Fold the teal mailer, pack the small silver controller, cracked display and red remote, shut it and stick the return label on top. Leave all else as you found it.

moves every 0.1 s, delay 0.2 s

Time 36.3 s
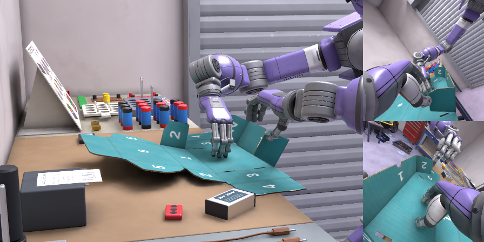C511 R523587582493600497530499405044t515518624i521576625m504577625r488578622e554551667 L544565546471579554537561430045t515483624i521423625m504423625r488423622e632541479

L456509474497490498500
Ri500513501 L460509478496490498500
Rt500497500 L462511481495490497500
L464513483495491497500
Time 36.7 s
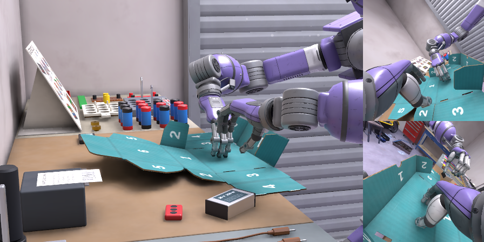C511 R523586582493600497530499405044t515518625i521577626m504577625r488578622e554551667 L525568533466582547549558435045t515483624i521423625m504423625r488423622e622542482

L469515486496494497500e478499510
L475519490497496498500
L479527494
L483531498
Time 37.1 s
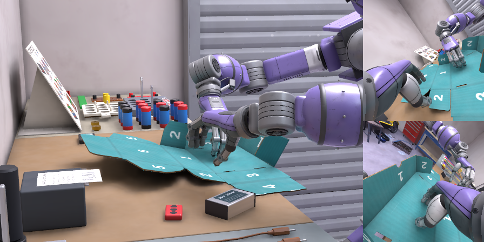C511 R523586582493600497530499405044t515517625i521576626m504577625r488578622e554551667 L511574525466586538558552437045t515483624i521423625m504423625r488423622e611543487

Rt499497500i500513500 L490520505
L496507509
L500498508
L502491508
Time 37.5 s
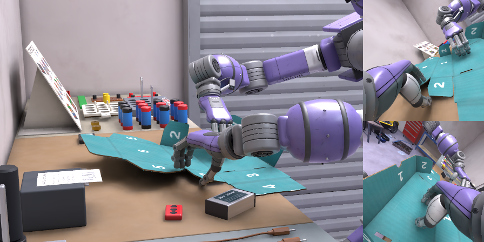C511 R523586582493600497530499405045t515517624i521576626m504577625r488578622e554551667 L506583525465586537559551437045t515483624i521423625m504423625r488423622e607548491

L505483511501500501500
Rt499497500 L507478516502501501500t501499500e507489493
L504478524502507501500t502498500e499489499
L500483529502511501500
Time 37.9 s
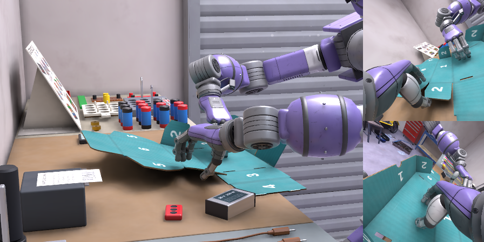C511 R523587582493600497530499405045t515517624i521577625m504577625r488578622e554551667 L507579529464586537559551437047t514485624i521423625m504423625r488423622e609546489

L495488533502511501500
L491492535501509500500t502497500
Rt500497501 L488501532
L488508529500501500500t502497500
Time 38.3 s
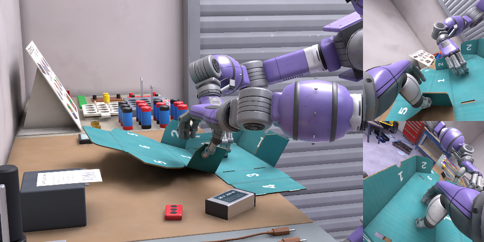C511 R523587582493600497530499405045t515517624i521576625m504577625r488578622e554551667 L508571542468584544549554432047t514485624i521423625m504423625r488423622e605543491

Ri501513500 L489514522t502497500e488504511
L491515514
Rt499496501 L492514509
Ri500511500 L494513505t500499500
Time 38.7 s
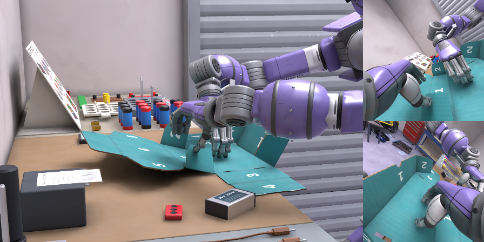C511 R523587582493600497530499405045t515517624i521577625m504577625r488578622e554551667 L504573555470584545546554430045t516483624i521423625m504423625r488423622e598545497

Rt500504500i500499500m500498500 L496507503
Rt500511498i500491499m500497499
Rt501520496i500486499m500495499 Lt499500500
Rt501522496i500485499m500495499 Lt499501500
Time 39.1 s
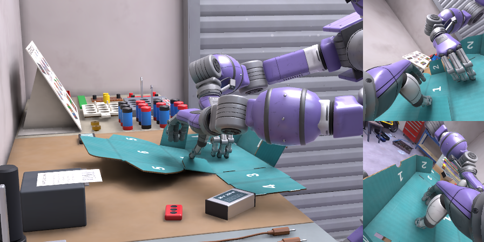C511 R523587582493600498530500405048t515517625i521583625m504577625r488578622e554551667 L502577558470584545546554430044t516482624i521423625m504423625r488423622e595547500

Rt502516497i500486499m500497499 L500499498t499497500i500504500m500504500r500504500
Rt499487503i500495501m500503501r500498500 L503493494t499496500i500505500m500505500r500505500
Rt499481503i500498501m500506501r500499500 L505487490t499496500i500505500m500505500r500505500
Ri500497501m500505501r500500499 L506487488t499496500i500505500m500505500r500505500
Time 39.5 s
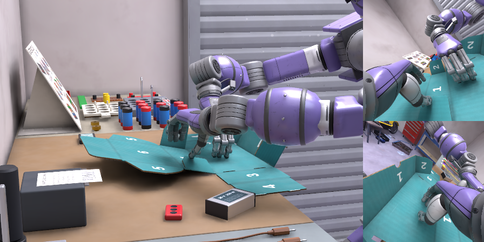C511 R524587581494600495530497405024t516536621i521579625m504571624r488578622e554552667 L502576557470584545546554430041t516480624i521425625m504425625r488424622e596546499

Rt499484502r500501500 L503494492t499496500i500505500m500505500r500505500
Rt500485502i501496500 Li500505500m500505500r500505500
Rt500484502 Lt500496500i500505500m500505500r500505500
R499501500500500500500t500484501i501495500 Lt500496500i500505500m500505500r500505500
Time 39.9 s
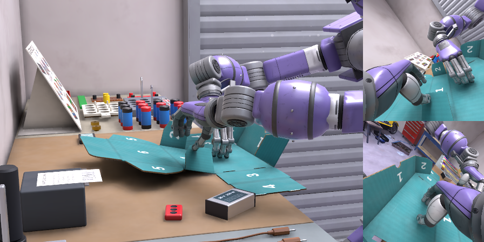C511 R524587581493600495530498405038t515525623i521579625m504577625r488577621e554552667 L504572553470584545546554430030t515476624i521431625m504431625r488431622e599544496

Rt499483501 Lt500495500i500505500m500505500r500505500
Rt500488500i500499500 Lt500495500i500505500m500505500r500505500
Rt500494501i499502500 Lt500495500i500505500m500505500r500505500
R499502501t500498501 L500500500t500495500i500505500m500505500r500505500
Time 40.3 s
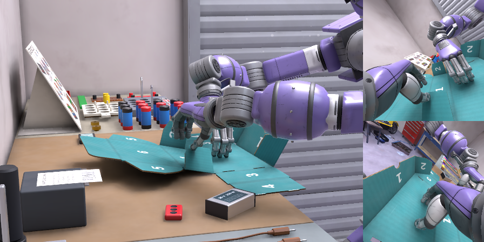C511 R524586581494600495530497405048t515513624i522575625m504577625r488578622e554552667 L504572553470584545546554430021t515472624i521437625m504437625r488436622e598544496

Rt500500501 Lt500495500i500505500m500505500r500505500
R499503502t500501500 L500501501t500495500i500506500m500505500r500505500
R499509504501500499500t500502500 L499503504t500495500i500506500m500505500r500505500
R499514506502500499500t500503500 L498505506t500494500i500506500m500505500r500505500
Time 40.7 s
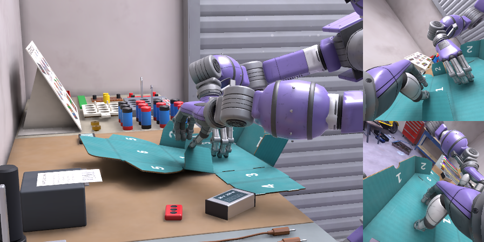C511 R524586581493600496530498405051t515510625i521577625m504577625r488578622e554552667 L504572553470584545546554430008t515466625i521443626m504444626r488443622e598544496

R499515506t500503500 L501500498t500494500
Rt501503500 L505493488m500501500
Rt501503500i501498500 L506491481t501493498i500505498m500503499
L506495479i500504498m500502499
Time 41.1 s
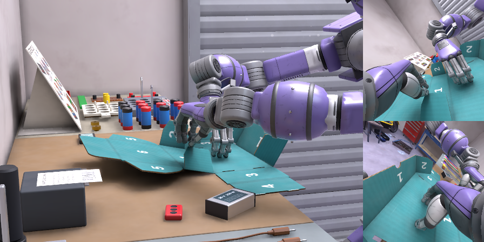C511 R523587582493600497530499405048t514514624i520579625m504577625r488578622e554551667 L505572553470584545546554430000t515460625i521448626m504449626r488448622e600544495

Rt502503500i501497500 L506499481498501498500t500496499i500503499
Rt502503500i501496500 L505502486493503496500t500496499
Rt502504500 L504506492481507490500t500494498i499506498m500503499r500504500e487474505
Ri501495500 L504512495471511484500e474464516
